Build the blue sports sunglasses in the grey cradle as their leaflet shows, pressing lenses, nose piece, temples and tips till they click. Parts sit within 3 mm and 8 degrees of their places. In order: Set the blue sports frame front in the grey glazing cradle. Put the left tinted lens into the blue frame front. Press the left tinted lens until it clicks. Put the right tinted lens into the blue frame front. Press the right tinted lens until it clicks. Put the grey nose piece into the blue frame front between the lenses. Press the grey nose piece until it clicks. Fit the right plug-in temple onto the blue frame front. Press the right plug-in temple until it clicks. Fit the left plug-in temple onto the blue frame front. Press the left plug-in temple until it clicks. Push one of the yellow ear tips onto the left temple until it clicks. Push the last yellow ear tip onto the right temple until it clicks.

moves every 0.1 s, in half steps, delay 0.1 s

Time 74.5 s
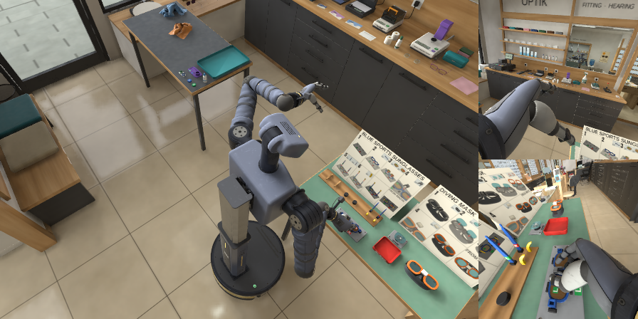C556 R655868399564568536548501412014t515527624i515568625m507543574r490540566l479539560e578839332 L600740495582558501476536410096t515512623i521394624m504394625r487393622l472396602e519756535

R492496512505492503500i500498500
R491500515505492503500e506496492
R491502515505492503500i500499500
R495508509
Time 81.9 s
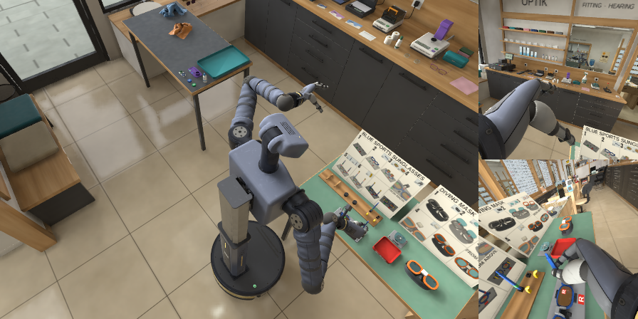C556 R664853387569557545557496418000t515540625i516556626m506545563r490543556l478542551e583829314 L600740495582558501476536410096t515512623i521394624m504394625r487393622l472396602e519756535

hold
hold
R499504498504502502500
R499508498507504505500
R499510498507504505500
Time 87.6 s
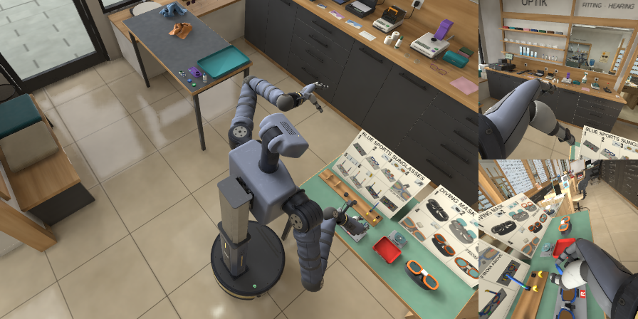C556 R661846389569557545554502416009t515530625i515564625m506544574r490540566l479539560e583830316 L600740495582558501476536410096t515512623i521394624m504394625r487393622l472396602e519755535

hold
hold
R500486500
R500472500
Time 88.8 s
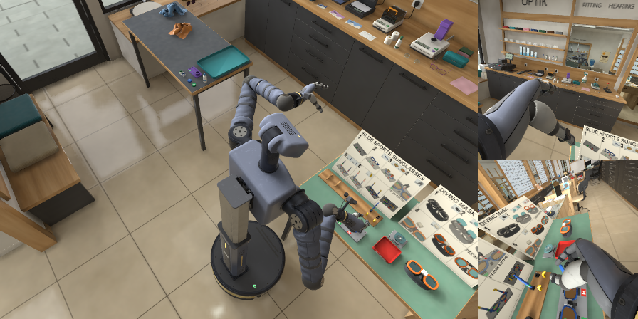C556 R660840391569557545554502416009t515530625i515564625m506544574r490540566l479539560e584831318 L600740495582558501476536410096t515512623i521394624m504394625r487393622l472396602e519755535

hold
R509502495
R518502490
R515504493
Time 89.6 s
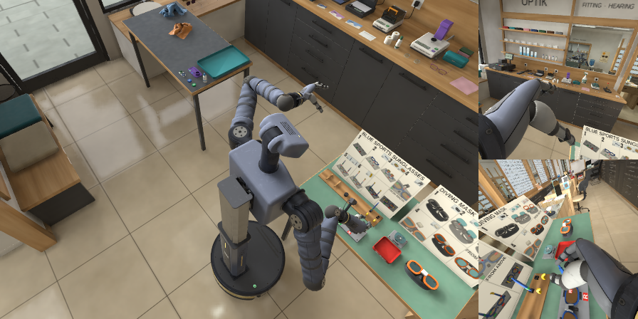C556 R663842389568557545554502416009t515530625i515564625m506544574r490540566l479539560e585830317 L600740495582558501476536410096t515512623i521394624m504394625r487393622l472396602e519756535

R500508500
hold
R499504498
Ri499502501
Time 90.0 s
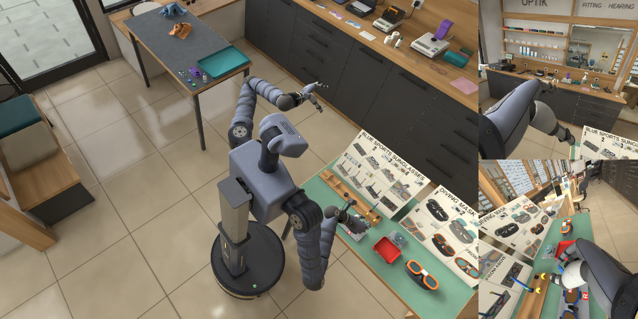C556 R662842389569557545554501416009t515530625i516562625m506544574r490540566l479539560e584830317 L600739495582557501476536410096t515512623i521394624m504394625r487393622l472396602e519755535

hold
hold
R500508500
R497510500i499502500
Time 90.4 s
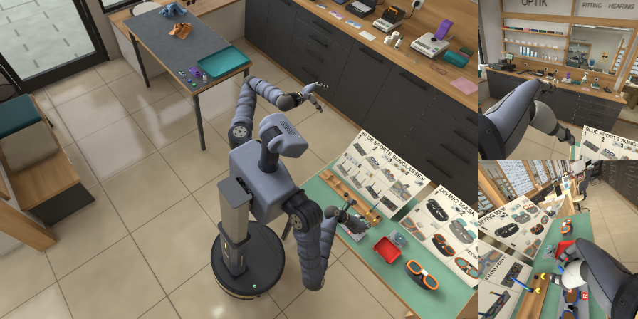C556 R662842389569557545554501416009t515530625i516563625m506544574r490540566l479539560e584830317 L600740495582558501476536410096t515512623i521394624m504394625r487393622l472396602e519756535

R497512500
R497514500i498504501
hold
Ri498506501
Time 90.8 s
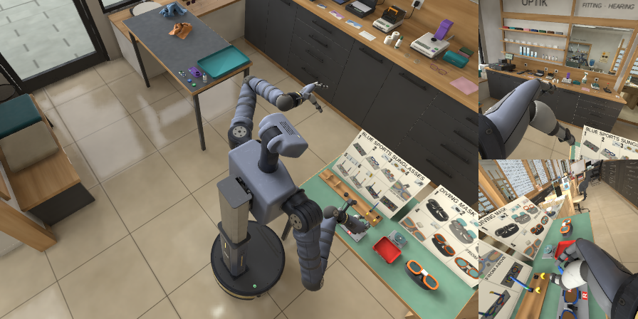C556 R662843389569556545554501416008t515530625i516561625m506544574r490540566l479539560e584830317 L600739495582557501476536410096t515512623i521394624m504394625r487393622l472396602e519755535

Ri498506501
R502514499i497507501
hold
Ri497507502
Ri497507502
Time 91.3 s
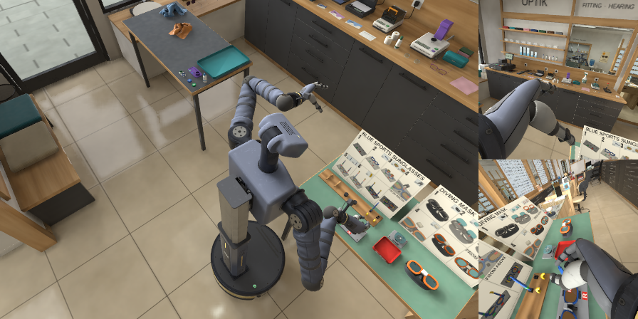C556 R662843389569556545554501416008t515530625i516562625m506544574r490540566l479539560e583830317 L600740495582557501476536410096t515512623i521394624m504394625r487393622l472396602e519756535

Ri497507501
R501520502i497507501
R501526502
R500528500
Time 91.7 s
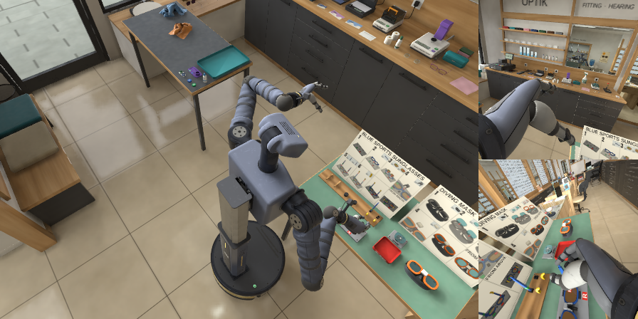C556 R662843389570556545554501416009t515530625i515563625m506544574r490540566l479539560e583830317 L600739495582557501476536410096t515512623i521394624m504394625r487393622l472396602e519756535

R498532501
hold
hold
Ri495507501
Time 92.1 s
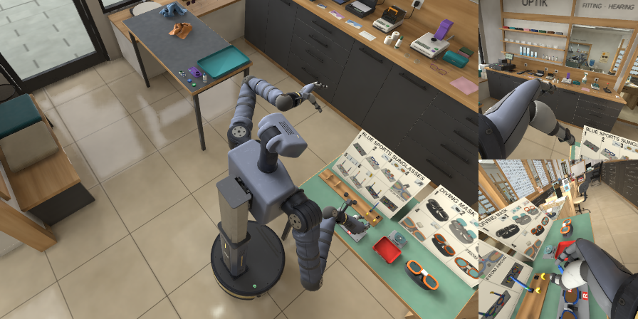C556 R662843389571555545554500416009t515530625i516563625m506544574r490540566l479539560e583831317 L599739495582557501476536410096t515512623i521394624m504394625r487393622l472396602e519755535

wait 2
R501518502
R501502502i495507501
R504492502e513500503
R505484506t500501499i496503500e516500507
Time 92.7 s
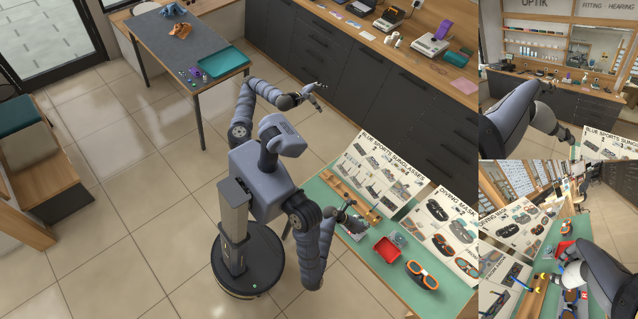C556 R661843389569556545554500416010t515530625i515566626m506544574r490540566l479539560e583831317 L600740495582557501476536410096t515512623i521394624m504394625r487393622l472396602e519756535

R509486524500498500500i497500500
R515498540500496500500i500495499
R525516555500496500500i501494499
R536528566500494500500
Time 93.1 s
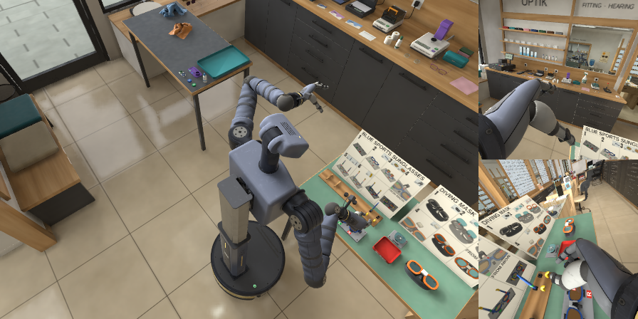C556 R664841394568557546555501417011t515531624i514568627m507544574r490540566l479539560e587832322 L600739495582558501476536410096t515512623i521394624m504394625r487393622l472396602e519755535

R550536567500492500500
R559538562500492500500
R560536547499492498500i500499500
R554534531499492498500
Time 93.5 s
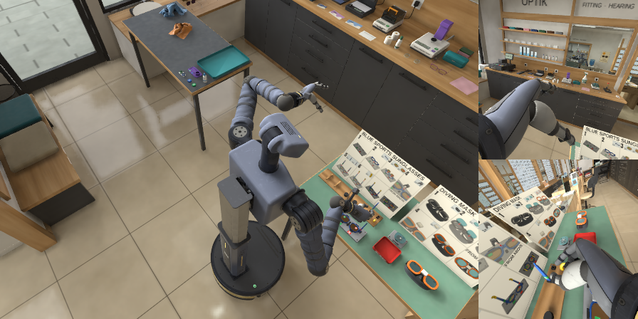C556 R674848409566557549559501420008t515531624i515563626m507544574r490540566l479539560e594836334 L600740495582558501476536410096t515512623i521394624m504394625r487393622l472396602e519755535

R542526517500494500500
R529518507500494500500
R514510501
hold
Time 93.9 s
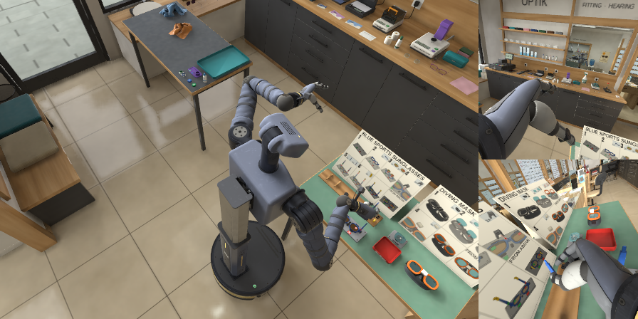C556 R684854413564557552563500423008t515531624i515563626m507544574r490540566l479539560e599836339 L600740495582558501476536410096t515512623i521394624m504394625r487393622l472396602e519755535

R499500498
hold
R500502500
R504510505
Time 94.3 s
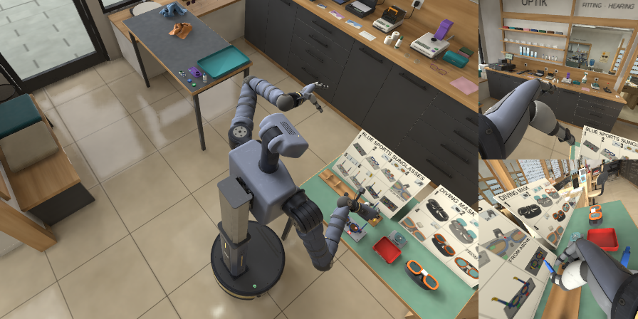C556 R684855413563557552564500423008t515531624i515563626m507544574r490540566l479539560e599836338 L600740495582558501476536410096t515512623i521394624m504394625r487393622l472396602e519756535

R506518508498500501500
R509520508
R508518506
R504514505
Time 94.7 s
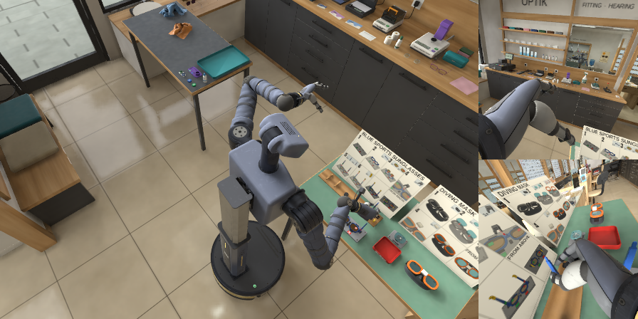C556 R686858415563558552564500423008t515531624i515563626m507544574r490540566l479539560e599836340 L600740495582558501476536410096t515512623i521394624m504394625r487393622l472396602e519756535

R503508503e507496499
R501504502e509496498
Re502500499
hold
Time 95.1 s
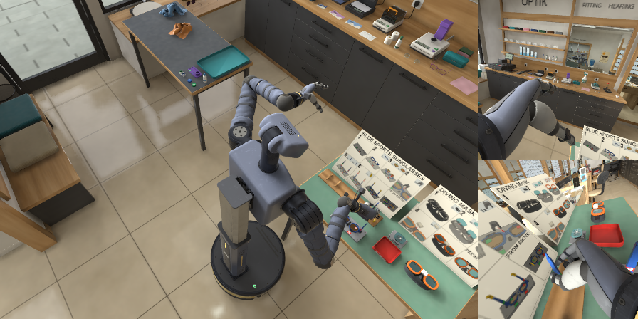C556 R687860415563558552564499423008t515531624i515563626m507544574r490540566l479539560e600836341 L600740495582558501476536410096t515512623i521394624m504394625r487393622l472396602e519756535

Rt501504501i501494500
hold
Rt500504500i501493499
Rt500506500i501493500
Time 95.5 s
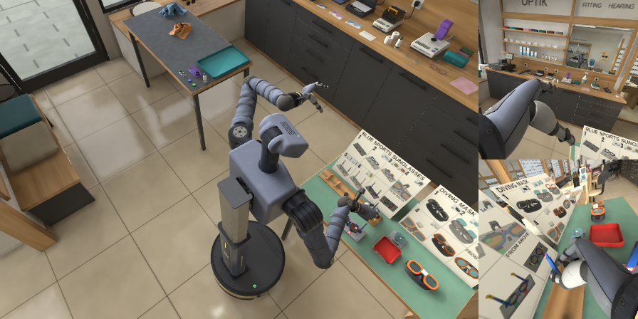C556 R687860415563558552564500423003t515533625i516559626m506544574r490540566l479539560e600836341 L600740495582558501476536410096t515512623i521394624m504394625r487393622l472396602e519756535

Rt500506500
Rt500505500i500495500
Rt500503499i500495498
Rt500507497i501491497m500500498r500500498l500501498
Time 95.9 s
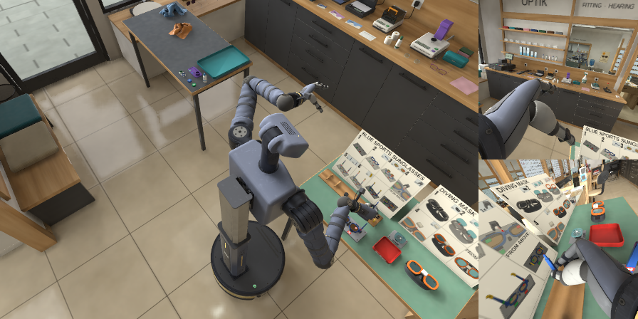C556 R686860415563558552564500423000t515537625i516554626m506544574r490540566l479539560e600836341 L600740495582558501476536410096t515512623i521394624m504394625r487393622l472396602e519756535

Rt501512495i502487495m500500497r500500497l501500497
Rm500500497
Rt501513496i502487495m500500497r500500497l501501497
R500492500m500500497r500500497l501501497
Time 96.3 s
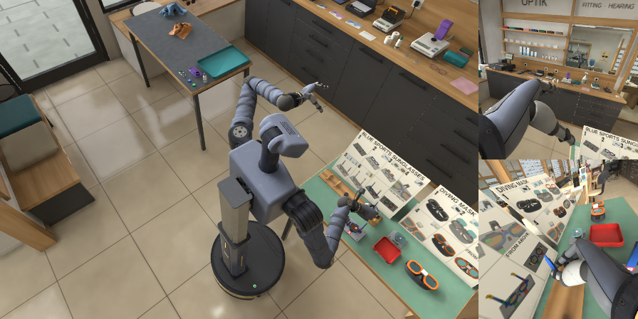C556 R687860415563558552564500423000t515537624i516553626m506544572r490540564l479539557e600836341 L600740495582558501476536410096t515512623i521394624m504394625r487393622l472396602e519756535

R500480500m500500497
R492470499m500500497r500500497l500500498
R475470498
R449476495500502500500t502512496m500500497r500501497l500500498
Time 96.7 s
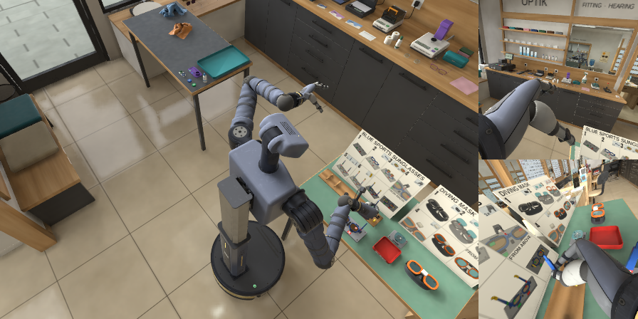C556 R686856415563558552564500423000t515537625i516553626m507544568r490540560l479540554e600836340 L600740495582558501476536410096t515512623i521394624m504394625r487393622l472396602e519756535

R420486491499504498500
R402492488499506498500m500500497r500501498l500501498
R395496486499508498500
R395498486497506497500m500501498r499501499e445510483
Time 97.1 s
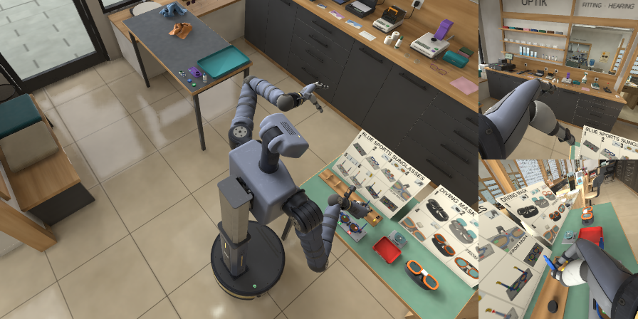C556 R670852414565558550562499421000t515537625i516553626m507544565r491541558l479540552e592838337 L600740495582558501476536410096t515512623i521394624m504394625r487393622l472396602e519756535

R405500485497506497500e449506482
R422502487499506498500e456504487
R445504491r500501499l500501499
R468506496500502500500
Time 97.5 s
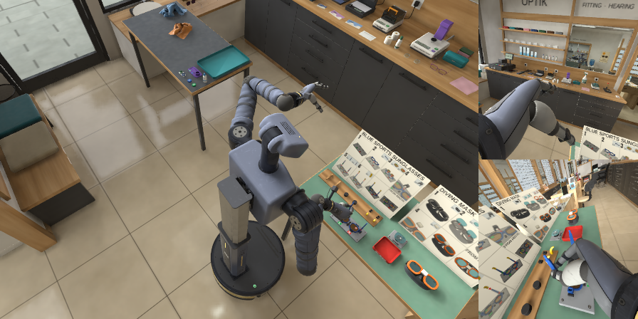C556 R649852411568558546558497418000t515537625i516553626m507545563r490542557l478541551e580839334 L600739495582558501476536410096t515512623i521394624m504394625r487393622l472396602e519756535

R486510499
R499508498
hold
hold
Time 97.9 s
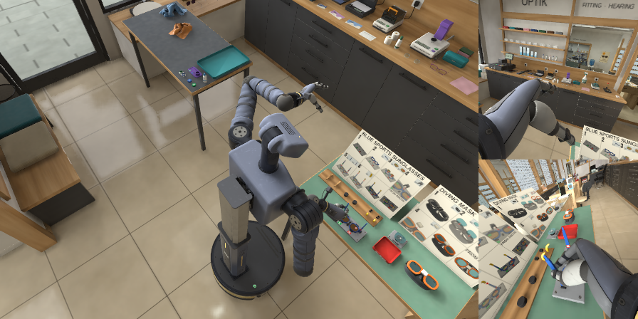C556 R645854410568558545557497418000t515537625i516553626m507545563r490543556l478542551e577840333 L600740495582558501476536410096t515512623i521394624m504394625r487393622l472396602e519756535

R500500500
hold
R500502500500502500500
R500504500503504503500
R500506500507506505500
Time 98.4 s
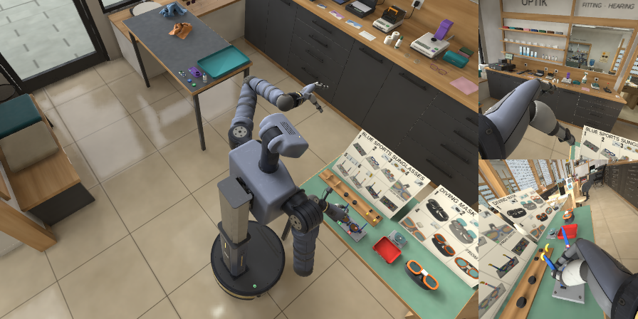C556 R645854410568558545556497417000t515537625i516553626m507545563r490543556l478542551e577840333 L600740495582558501476536410096t515512623i521394624m504394625r487393622l472396602e519756535

R498506501508506504500
R498508501505506503500
R499510498505504503500
R500510500
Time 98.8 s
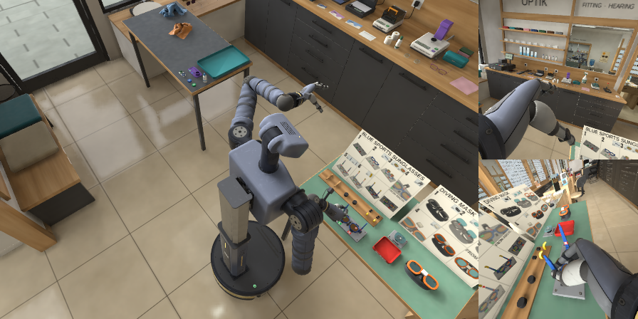C556 R645856410569558544552503415000t515537625i516553626m507545563r490543556l478542551e576840335 L600740495582558501476536410096t515512623i521394624m504394625r487393622l472396602e519756535

R500510500501502502500
R500508500
hold
hold
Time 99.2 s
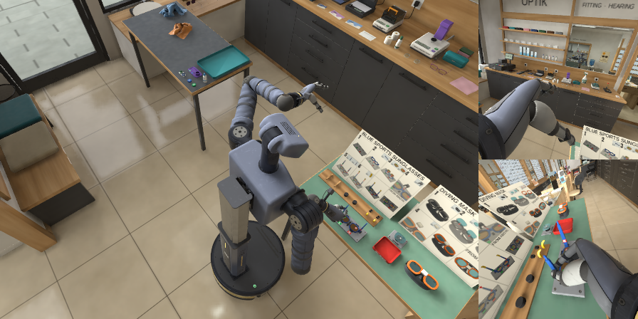C556 R645858410569558544552504414000t515537625i516553626m507545563r490543556l478542551e575841336 L600740495582558501476536410096t515512623i521394624m504394625r487393622l472396602e519756535

hold
Rt501507498i501493498
Rt500501500i500499500
Rt500498500i500501500
Rt500497500i500502500
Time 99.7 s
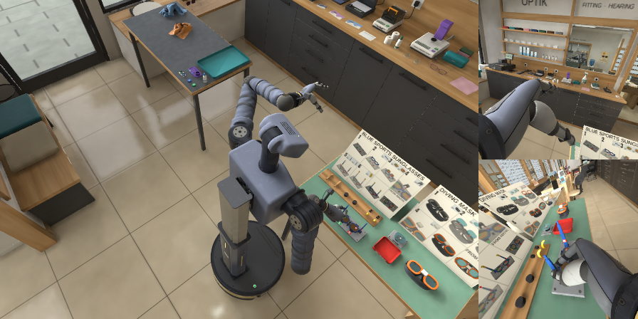C556 R645858410569558544552504414000t515537625i516554626m507545563r490543556l478542551e575841336 L600740495582558501476536410096t515512623i521394624m504394625r487393622l472396602e519756535

Rt500496499i499503499
Rt500494499i499509499m500500502r500499502l500499501
Rt500494500m500498504r500499504l500498504
Rt500497500i499507500m500499504l501497504
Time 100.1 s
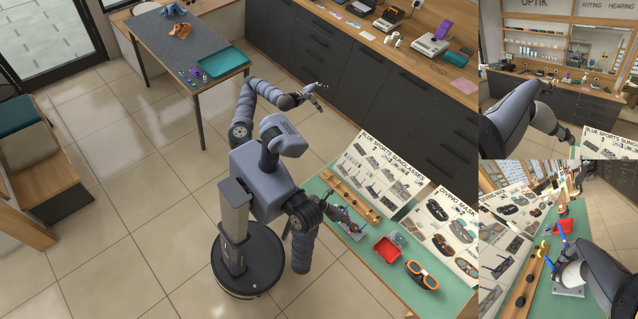C556 R645858410569558544552504414003t515533624i516557625m507545563r490542556l478542551e575841336 L600740495582558501476536410096t515512623i521394624m504394625r487393622l472396602e519756535

Rm500499506r500499506l501499505
hold
R500492500m500501504r500499505l500500502
R500474500m500500502r500499503l500500502
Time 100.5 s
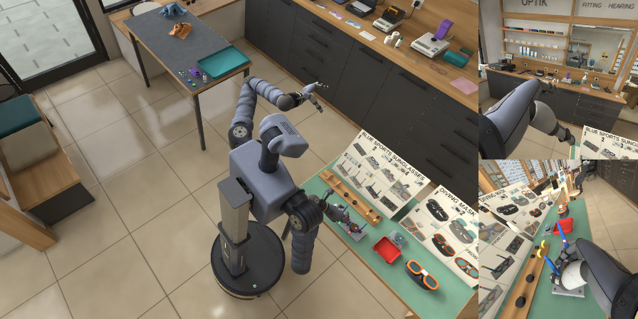C556 R645858410569558544552504414009t515530624i515564625m507543570r490541563l479540556e575841336 L600740495582558501476536410096t515512623i521394624m504394625r487393622l472396602e519756535

R498454501m500500502r500500502
R498438501m499500502r500500501l500500502
R500436503m499500502
R498446507
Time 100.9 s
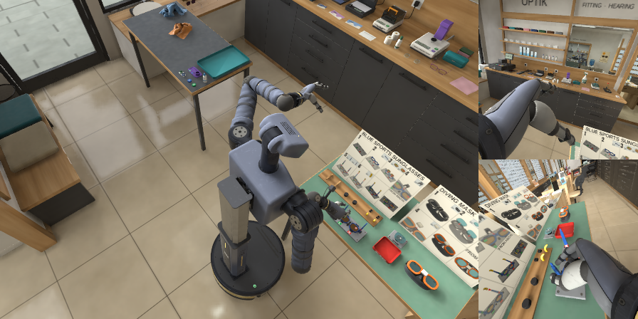C556 R645848410569558544552505414009t515530624i515564625m507543572r490540566l478539558e576841337 L600740495582558501476536410096t515512623i521394624m504394625r487393622l472396602e519756535

R493464511m500500501l501500501e489508527
R490482519e474510532
R490496519
R493500511
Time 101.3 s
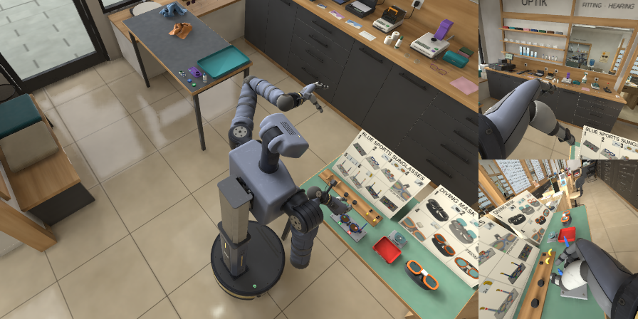C556 R643840413568558544552505414009t515530624i515564625m506543574r490540566l479539560e574843343 L600740495582558501476536410096t515512623i521394624m504394625r487393622l472396602e519756535

hold
hold
hold
R502502499
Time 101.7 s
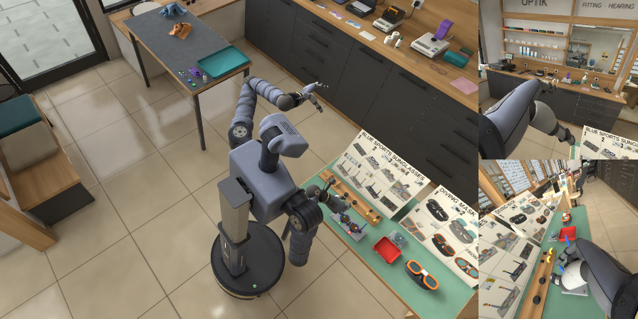C556 R643840414569558544552504414009t515530624i515564625m506543574r490540566l479539560e573843345 L600740495582558501476536410096t515512623i521394624m504394625r487393622l472396602e519756535

R502504499
R502506499
R500506500
R499506498
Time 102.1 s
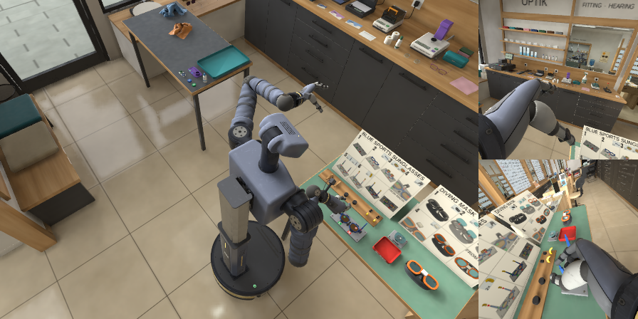C556 R643841414569558544552504414009t515530624i515564625m506543574r490540566l479539560e573843344 L600740495582558501476536410096t515512623i521394624m504394625r487393622l472396602e519756535

R499508498
R500508500
R500508500
hold
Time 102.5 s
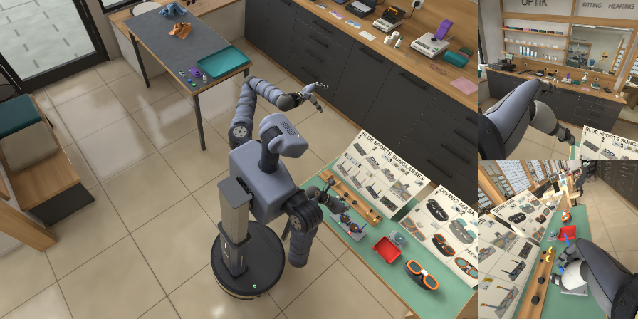C556 R643842414569557544552504414009t515530624i515563625m506543574r490540566l479539560e573843344 L600740495582558501476536410096t515512623i521394624m504394625r487393622l472396602e519756535

hold
hold
R500508500
R502510499i499503501
R502514499
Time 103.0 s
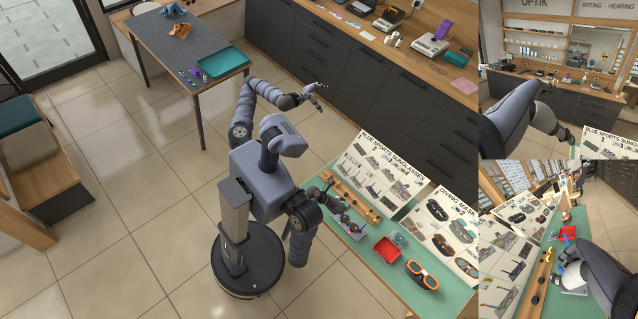C556 R643843414569557544552504414008t515530624i516561625m506543574r490540566l479539560e573843343 L600740495582558501476536410096t515512623i521394624m504394625r487393622l472396602e519756535

R502516499i498505501
R502518499
R503510500i499501500
R500510500i500499500
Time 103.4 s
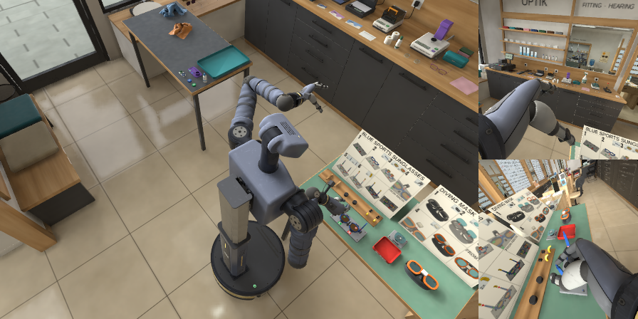C556 R643845413569558544552504414010t515530624i515565626m506544574r490540566l479539560e572843343 L600740495582558501476536410096t515512623i521394624m504394625r487393622l472396602e519756535

R497508500
R499504498
R500502500
hold
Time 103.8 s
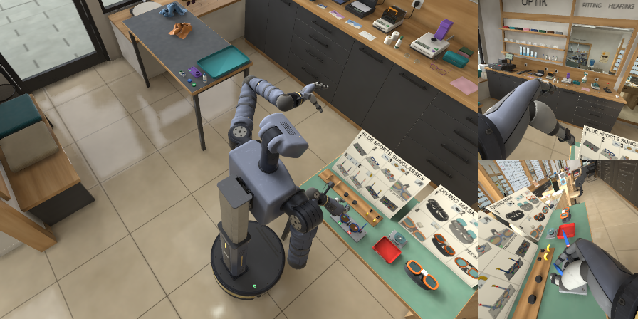C556 R643847413569558544552504414009t515530624i515564626m506544574r490540566l479539560e572843342 L600739495582558501476536410096t515512623i521394624m504394625r487393622l472396602e519756535

hold
R500488500
R500476500
R500472500
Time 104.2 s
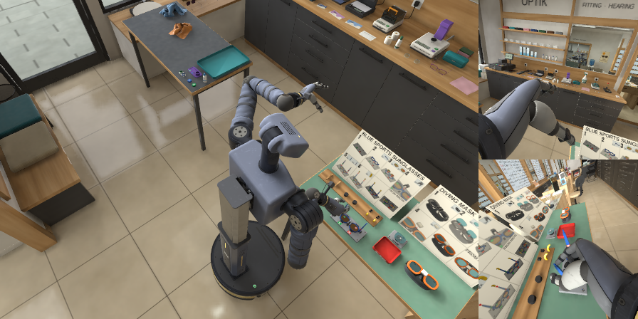C556 R643846413569558544552504414009t515530624i515564626m506544574r490540566l479539560e572843342 L600740495582558501476536410096t515512623i521394624m504394625r487393622l472396602e519756535

R500472500
R498482504
R495494507
hold
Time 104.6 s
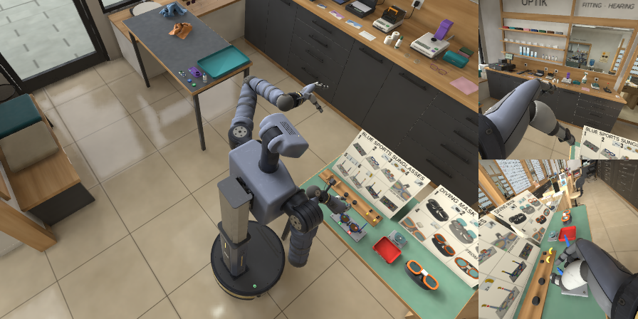C556 R643841414569558544552504414009t515530624i515564626m506544574r490540566l479539560e573843344 L600740495582558501476536410096t515512623i521394624m504394625r487393622l472396602e519756535

R498500501
hold
hold
R499500506
R499502511
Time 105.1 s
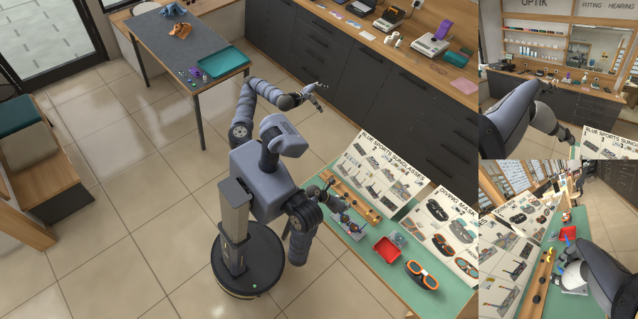C556 R642841414569558544552504414009t515530624i515564626m506544574r490540566l479539560e573843345 L600740495582558501476536410096t515512623i521394624m504394625r487393622l472396602e519756535

R499504508
R500504503
R500506497
R500508497
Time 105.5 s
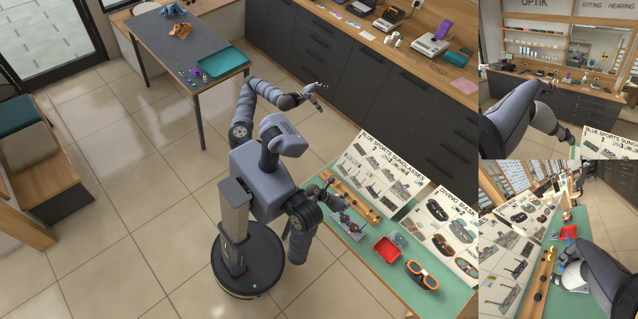C556 R642841416569558544552504414009t515530624i515564626m506544574r490540566l479539560e573843347 L600740495582558501476536410096t515512623i521394624m504394625r487393622l472396602e519756535

R500508500
R500506500
hold
hold
